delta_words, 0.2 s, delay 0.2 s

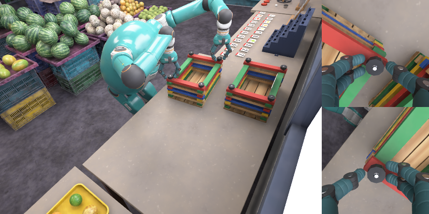R -15 632 895, 0 100 0, 98 0 17, 33, tips 0 -25 146, 12 25 147, -12 24 146. L 281 633 1033, 0 100 0, 100 0 -2, 33, tips 0 26 146, 12 -25 147, -12 -24 146. Base. Camera 1585, -7 69 72, 99 10 0

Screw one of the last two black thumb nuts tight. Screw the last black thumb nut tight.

R right 0 tipaway 0 close 5t500504500i500495500m500496500 L right 0 close 6t500495500i500504500m500504500
